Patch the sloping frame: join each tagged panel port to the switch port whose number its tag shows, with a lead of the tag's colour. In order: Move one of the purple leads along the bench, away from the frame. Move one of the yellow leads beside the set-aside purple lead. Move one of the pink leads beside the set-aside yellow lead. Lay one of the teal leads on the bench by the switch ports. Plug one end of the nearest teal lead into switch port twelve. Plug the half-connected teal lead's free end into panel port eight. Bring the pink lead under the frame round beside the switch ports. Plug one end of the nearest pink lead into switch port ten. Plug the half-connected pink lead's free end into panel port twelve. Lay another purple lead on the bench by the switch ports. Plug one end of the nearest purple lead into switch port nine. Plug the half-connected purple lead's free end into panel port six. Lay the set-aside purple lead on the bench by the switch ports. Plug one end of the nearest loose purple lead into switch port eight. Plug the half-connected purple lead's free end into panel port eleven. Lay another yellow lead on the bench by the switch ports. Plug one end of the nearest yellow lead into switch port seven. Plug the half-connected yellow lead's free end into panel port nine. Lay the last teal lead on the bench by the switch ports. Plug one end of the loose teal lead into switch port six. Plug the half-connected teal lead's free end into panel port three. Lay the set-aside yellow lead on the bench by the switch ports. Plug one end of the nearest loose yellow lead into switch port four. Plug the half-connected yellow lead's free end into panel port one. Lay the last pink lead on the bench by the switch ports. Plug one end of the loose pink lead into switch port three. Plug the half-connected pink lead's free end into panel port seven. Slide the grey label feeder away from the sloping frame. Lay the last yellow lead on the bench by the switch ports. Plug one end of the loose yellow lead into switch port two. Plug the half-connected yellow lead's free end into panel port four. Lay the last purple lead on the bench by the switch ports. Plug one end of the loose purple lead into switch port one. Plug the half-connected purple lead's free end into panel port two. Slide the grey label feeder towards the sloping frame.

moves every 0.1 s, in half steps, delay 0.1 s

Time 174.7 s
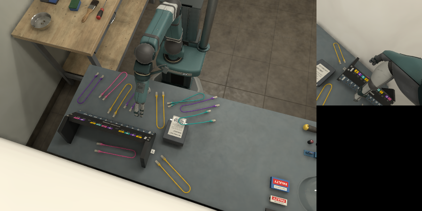C568 R476721341499600500469500405096t515488623i521606624m504606625e508696450

hold
Rm500498500
Ri498500500m500481499
Ri496500500m500456485
Ri495500500m501444462
Ri496500500m502456456
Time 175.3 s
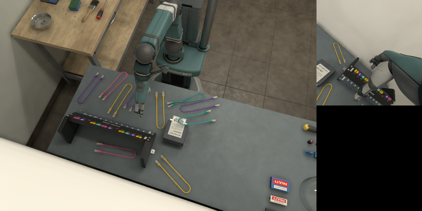C568 R476721341499600500469500405087t515488623i519605624m504575619e508696450

Rm502480467
Rm501495485
Rm501498493
Rm500500495
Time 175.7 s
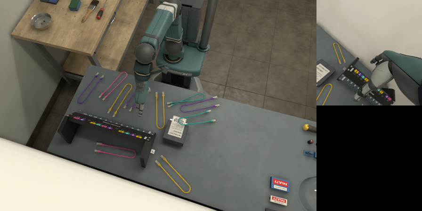C568 R476721341499600500469500405072t515488623i516605624m506544579e508696450

B495500500
B483500500
B470500500
B466500500
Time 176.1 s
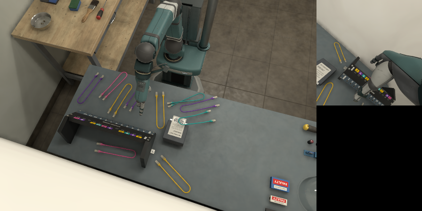C568 R477722345499600501469500405072t515488623i516605624m506544575e509696453

B475500500
hold
hold
hold
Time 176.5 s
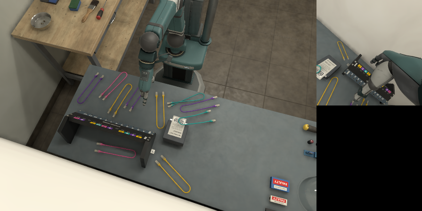C568 R480721354499600500469500405072t515488623i516605624m506544574e512696463

hold
hold
hold
hold
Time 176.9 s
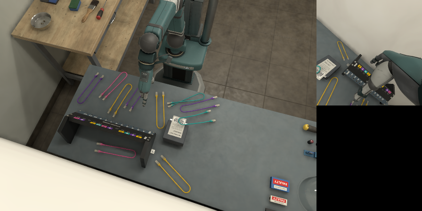C568 R479721353499600500469500405072t515488623i516605624m506544574e512696462

R500494500
R500484500e500484500
R500472500e501468502
R500460500e501456502
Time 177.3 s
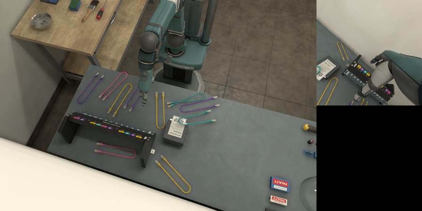C568 R479719353499600500469500405072t515488623i516605624m506544574e512695462

R500452500e499456498
R500446500e498456496
R500446500e499458498
R500452500e499458498
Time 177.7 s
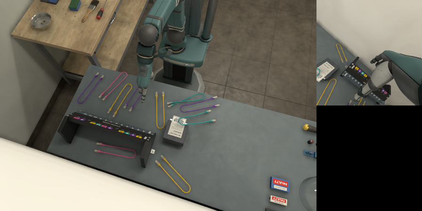C568 R479709353499600500469500405072t515488623i516605624m506544574e512686462

R500460500e500458500
R500460500e501458502
R500458500e500456500
R500456500e500456500
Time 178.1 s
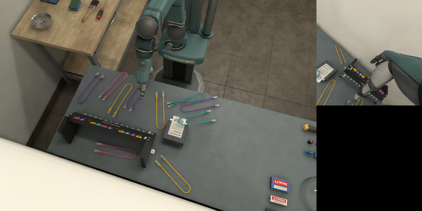C568 R479699353499600500469500405072t515488623i516605624m506544574e512677461

R500460500e501456502
R498456501e500456500
R498456501e500456500
R500458500e500456500
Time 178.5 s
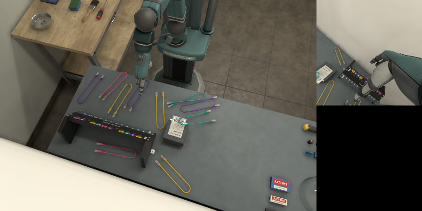C568 R479692353499600500469500405072t515488623i516605624m506544574e512668462

R500458500e500456500
R500456500e500456500
R500458500e500456500
R500464500e501456502
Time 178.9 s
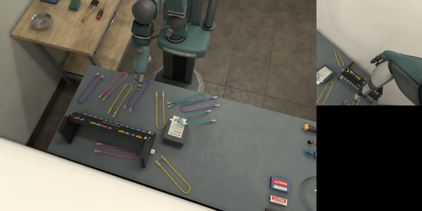C568 R479681353499600500469500405072t515488623i516605624m506544574e512659462

R500474500e502462504
R500486500e502478504
hold
hold
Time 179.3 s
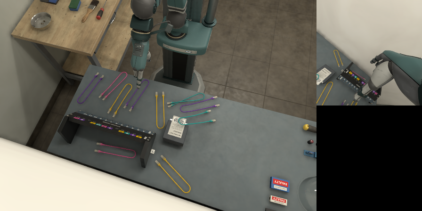C568 R479677353499600500469500405072t515488623i516605624m506544574e512651462

hold
R504500498
R517508490499498498500
R539522475496496497500
R564536459495492494500
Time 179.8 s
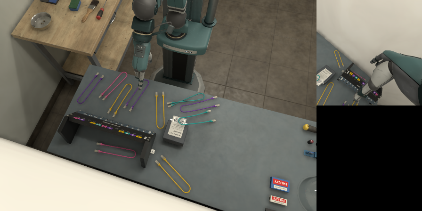C568 R482678352500600500470500405072t515488623i516605624m506544574e512651462

R595548449494490492500
R625562441494488487500
R654574443493486486500
R685586451492482484500
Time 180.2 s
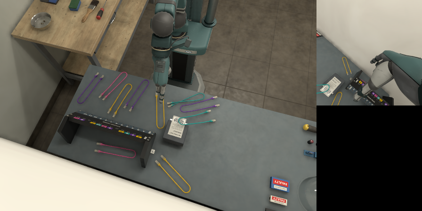C568 R502689341507600496477498403072t515488623i516605624m506544574e513652459

R710596467491480480500
R732602490492480477500
R743604518495478476500
R748606547497476475500
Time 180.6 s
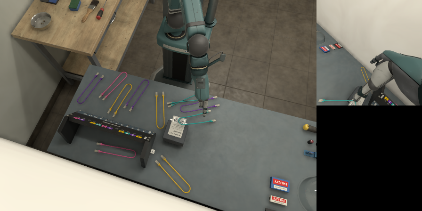C568 R545709336521598493491495401072t515488623i516605624m506544574e518652456

R742606576499476474500
R728602605501478473500
R710596627504478471500
R685586640506478475500
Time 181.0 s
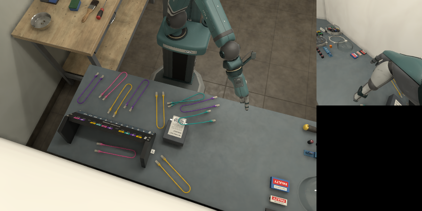C568 R592731352538592498506496400072t515488623i516605624m506544574e526653454

R657578645507480477500
R627568643509482481500
R600556632508484483500
R576544615507486486500
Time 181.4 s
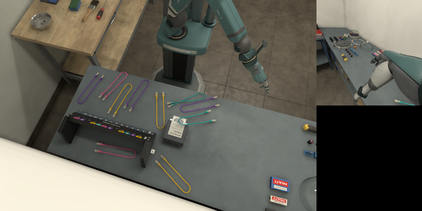C568 R621746380550586509519499402072t515488623i516605624m506544574e533654455

R554534592506490490500
R534522563506492493500
R519510535
hold
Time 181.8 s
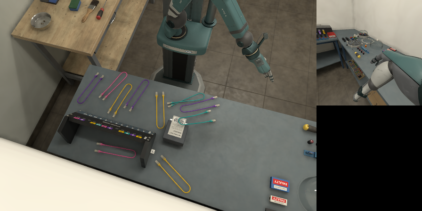C568 R631752396555582515526501403072t515488623i516605624m506544574e537655457

hold
hold
hold
B500500499
B500500495
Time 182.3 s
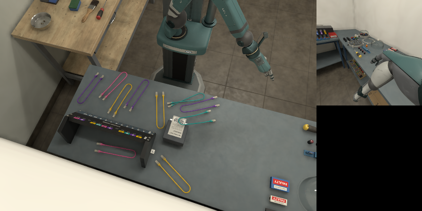C568 R631752397555582516526501404072t515488623i516605624m506544574e538655457

B500500488
B500500479
B500500472
R497500499 B500500466
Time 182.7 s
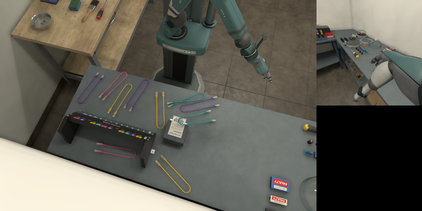C568 R628752393556582514522501403072t515488623i516605624m506544574e537655457

B500500460
B500500453
B500500447
B500500442
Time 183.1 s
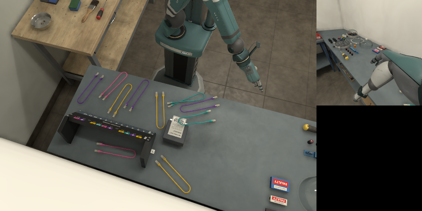C568 R615752380557582507510501401072t515488623i516605624m506544574e533655455

B500500437
R499500498 B500500432
B500500427
R497500499 B500500423
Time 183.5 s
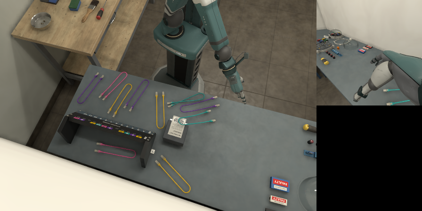C568 R593752365557582496492501400072t515488623i516605624m506544574e527655453

B500500420
R498498501 B500500417
B500500415
B500500413
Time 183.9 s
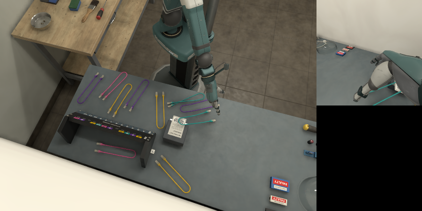C568 R566752352555582484471501404072t515488623i516605624m506544574e519655453

B500500412
B500500411
B500500411
B500500411
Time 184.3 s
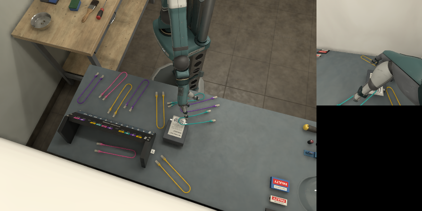C568 R531752345549582471448501414072t515488623i516605624m506544574e510655454

B500500414
B500500415
B500500417
B500500420
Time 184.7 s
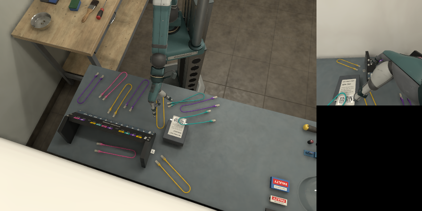C568 R490752348539582458426501432072t515488623i516605624m506544574e502655458

B500500424
B500500428
B500500432
B500500437
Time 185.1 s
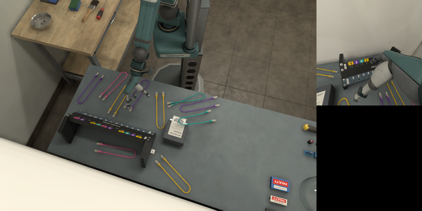C568 R461752358529582451413501450072t515488623i516605624m506544574e495655463

R500500500 B500500443
B500500448
B500500454
B500500460
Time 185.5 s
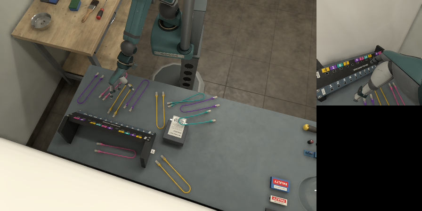C568 R440752369521582447407501465072t515488623i516605624m506544574e492655467

B500500467
R502500499 B500500474
B500500481
B500500488
